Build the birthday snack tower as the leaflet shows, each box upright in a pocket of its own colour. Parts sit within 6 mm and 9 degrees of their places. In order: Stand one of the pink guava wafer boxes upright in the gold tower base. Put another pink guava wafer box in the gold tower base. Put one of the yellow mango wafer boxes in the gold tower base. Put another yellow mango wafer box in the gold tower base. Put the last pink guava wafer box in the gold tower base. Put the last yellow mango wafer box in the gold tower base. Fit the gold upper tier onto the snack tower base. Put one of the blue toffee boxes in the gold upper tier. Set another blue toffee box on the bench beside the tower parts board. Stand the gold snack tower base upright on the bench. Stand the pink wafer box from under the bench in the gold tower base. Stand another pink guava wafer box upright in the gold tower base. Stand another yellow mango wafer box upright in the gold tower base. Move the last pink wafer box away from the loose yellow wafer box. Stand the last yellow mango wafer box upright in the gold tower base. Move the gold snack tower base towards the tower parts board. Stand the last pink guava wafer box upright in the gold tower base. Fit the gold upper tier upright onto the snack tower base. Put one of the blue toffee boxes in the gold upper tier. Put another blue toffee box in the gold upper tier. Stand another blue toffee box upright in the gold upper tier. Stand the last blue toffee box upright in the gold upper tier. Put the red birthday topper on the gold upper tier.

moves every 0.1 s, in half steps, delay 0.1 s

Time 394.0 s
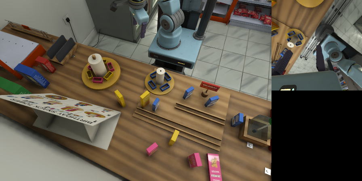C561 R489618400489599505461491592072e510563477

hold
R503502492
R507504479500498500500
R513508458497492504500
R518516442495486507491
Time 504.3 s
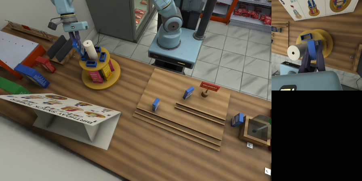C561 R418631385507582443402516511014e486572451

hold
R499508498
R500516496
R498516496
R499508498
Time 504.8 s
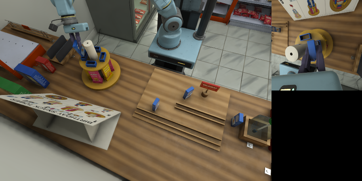C561 R418633385507582443402516511014e485573451

R496502497
R497502495
R501506497496500506500
R508508503494500514500
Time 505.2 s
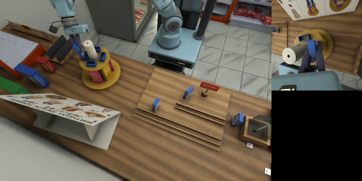C561 R417634384507582443402516511014e484573450

R510512506494500519500
R510516506494500519500e521486521
R508514503495500516500
R506508504
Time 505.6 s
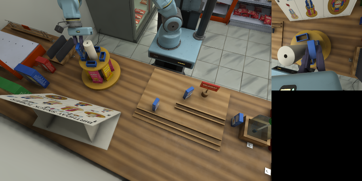C561 R419637385497579439401505510014e489570454

R503506501499500503500
R500504500
hold
hold
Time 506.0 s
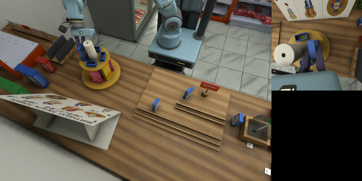C561 R420638385494578438401501511014e490570455

R500502500500500500510
R500502500500500500507
hold
hold
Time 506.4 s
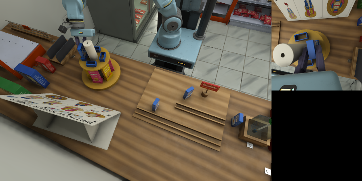C561 R420638385494578438401501511021e490570455

hold
hold
R498488505
R498474514
R500460522
